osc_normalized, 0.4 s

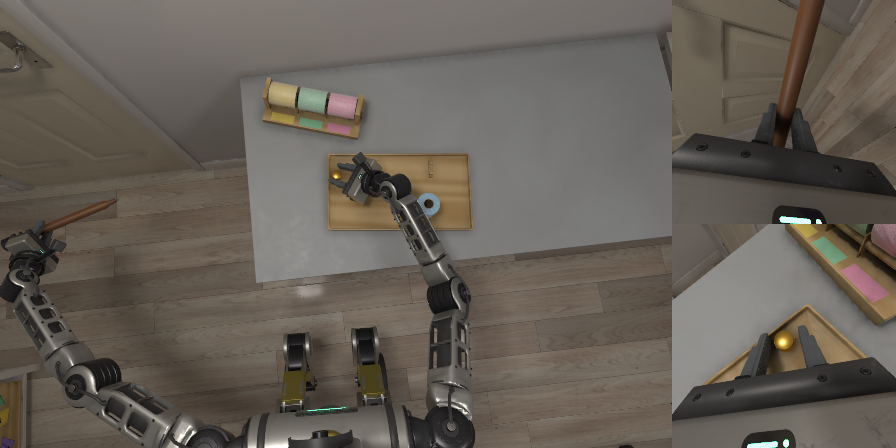R 655 -63 824, 42 64 -64, 84 -55 0, 39. L 554 721 866, 73 24 -64, -63 -14 -76, 21. Base. Camera 336 -40 1905, 16 -1 -99, -8 -100 -1

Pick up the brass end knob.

[-0.001, -0.004, -0.004, 0.000, 0.000, 0.000, 0.61, 0.000, 0.000, 0.000, 0.000, 0.000, 0.000, 1.00, 0.000, 0.000, 0.000]
